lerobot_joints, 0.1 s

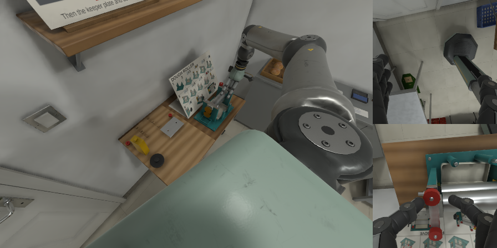R joints 86 69 -102 52 -75 8 -30, 484 -670 180, 2 -1 -100, -26 96 -2, 35, tips 0 -24 143, 23 99 132, 0 28 147, -23 100 132. L joints 22 147 -8 116 -83 57 -166, 294 472 576, 0 -2 -100, 0 -100 2, 126, tips 0 76 145, 23 -74 147, 0 -74 147, -23 -74 147. Torso joints 933. Base. Head -36 56. Camera 115 -38 767, 45 -33 -83, -59 -81 0
{"right_j1.pos": 85.8, "right_j2.pos": 68.8, "right_j3.pos": -101.6, "right_j4.pos": 52.5, "right_j5.pos": -75.4, "right_j6.pos": 7.9, "right_j7.pos": -30.3, "right_grip.pos": 27, "right_thumb_x.pos": 0.0, "right_thumb_y.pos": -24.4, "right_thumb_z.pos": 143.4, "right_index_x.pos": 23.0, "right_index_y.pos": 99.4, "right_index_z.pos": 132.0, "right_middle_x.pos": 0.0, "right_middle_y.pos": 27.8, "right_middle_z.pos": 146.8, "right_ring_x.pos": -23.0, "right_ring_y.pos": 99.5, "right_ring_z.pos": 131.9, "left_j1.pos": 21.9, "left_j2.pos": 146.7, "left_j3.pos": -8.0, "left_j4.pos": 115.5, "left_j5.pos": -82.9, "left_j6.pos": 56.9, "left_j7.pos": -166.3, "left_grip.pos": 100, "left_thumb_x.pos": 0.0, "left_thumb_y.pos": 75.7, "left_thumb_z.pos": 144.9, "left_index_x.pos": 23.0, "left_index_y.pos": -74.0, "left_index_z.pos": 146.6, "left_middle_x.pos": 0.0, "left_middle_y.pos": -74.0, "left_middle_z.pos": 146.6, "left_ring_x.pos": -23.0, "left_ring_y.pos": -74.0, "left_ring_z.pos": 146.6, "t1.pos": 933.0, "forward.pos": 0.0, "left.pos": 0.0, "turn_left.pos": 0.0, "pan.pos": -35.8, "tilt.pos": 56.3}

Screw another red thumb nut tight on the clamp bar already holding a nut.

{"right_j1.pos": 85.3, "right_j2.pos": 68.2, "right_j3.pos": -101.9, "right_j4.pos": 51.6, "right_j5.pos": -75.5, "right_j6.pos": 8.1, "right_j7.pos": -30.3, "right_grip.pos": 41, "right_thumb_x.pos": 0.0, "right_thumb_y.pos": -39.1, "right_thumb_z.pos": 145.3, "right_index_x.pos": 23.0, "right_index_y.pos": 103.9, "right_index_z.pos": 128.6, "right_middle_x.pos": 0.0, "right_middle_y.pos": 28.7, "right_middle_z.pos": 146.8, "right_ring_x.pos": -23.0, "right_ring_y.pos": 104.0, "right_ring_z.pos": 128.5, "left_j1.pos": 21.1, "left_j2.pos": 146.6, "left_j3.pos": -7.8, "left_j4.pos": 115.0, "left_j5.pos": -82.7, "left_j6.pos": 56.8, "left_j7.pos": -166.3, "left_grip.pos": 100, "left_thumb_x.pos": 0.0, "left_thumb_y.pos": 75.7, "left_thumb_z.pos": 144.9, "left_index_x.pos": 23.0, "left_index_y.pos": -74.0, "left_index_z.pos": 146.6, "left_middle_x.pos": 0.0, "left_middle_y.pos": -74.0, "left_middle_z.pos": 146.6, "left_ring_x.pos": -23.0, "left_ring_y.pos": -74.0, "left_ring_z.pos": 146.5, "t1.pos": 932.7, "forward.pos": -0.6, "left.pos": -0.3, "turn_left.pos": -0.1, "pan.pos": -35.7, "tilt.pos": 56.2}
